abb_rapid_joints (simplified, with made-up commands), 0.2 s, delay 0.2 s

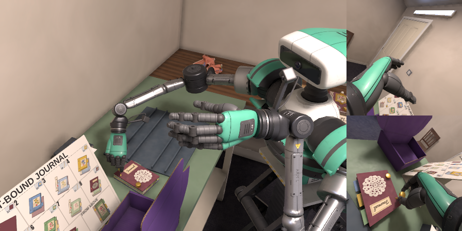R joints 78 46 -87 60 122 -62 -77, 575 -261 77, 2 0 -100, 23 97 1, 7, tips 15 30 124, 16 60 126, 7 44 66, -10 42 58, -21 41 53. L joints 59 30 -7 131 24 -84 99, 500 179 610, 73 -67 -11, -68 -70 -22, 96, tips 15 12 123, 21 -106 124, 4 -106 125, -13 -107 122, -28 -104 102. Torso joints 292. Base. Camera 708 705 979, -27 -79 -56, -96 28 6
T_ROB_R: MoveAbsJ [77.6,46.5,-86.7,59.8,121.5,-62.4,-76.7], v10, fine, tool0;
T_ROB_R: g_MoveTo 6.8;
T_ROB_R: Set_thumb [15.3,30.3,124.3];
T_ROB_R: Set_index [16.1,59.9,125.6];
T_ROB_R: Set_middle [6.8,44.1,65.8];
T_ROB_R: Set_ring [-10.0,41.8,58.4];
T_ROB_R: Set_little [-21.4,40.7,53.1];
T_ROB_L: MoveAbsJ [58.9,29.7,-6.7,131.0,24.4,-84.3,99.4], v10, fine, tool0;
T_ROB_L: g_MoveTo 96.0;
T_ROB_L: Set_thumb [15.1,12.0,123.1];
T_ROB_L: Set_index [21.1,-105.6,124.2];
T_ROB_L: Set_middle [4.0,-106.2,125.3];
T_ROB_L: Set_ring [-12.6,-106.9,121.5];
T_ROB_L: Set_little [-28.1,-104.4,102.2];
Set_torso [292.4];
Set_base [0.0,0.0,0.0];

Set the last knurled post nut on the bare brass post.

T_ROB_R: MoveAbsJ [76.9,45.5,-86.4,57.8,121.7,-62.8,-77.7], v40, fine, tool0;
T_ROB_R: g_MoveTo 0.0;
T_ROB_R: Set_thumb [15.6,35.7,123.2];
T_ROB_R: Set_index [16.7,55.1,124.2];
T_ROB_R: Set_middle [6.8,44.1,66.0];
T_ROB_R: Set_ring [-10.1,41.8,58.3];
T_ROB_R: Set_little [-20.9,40.7,53.2];
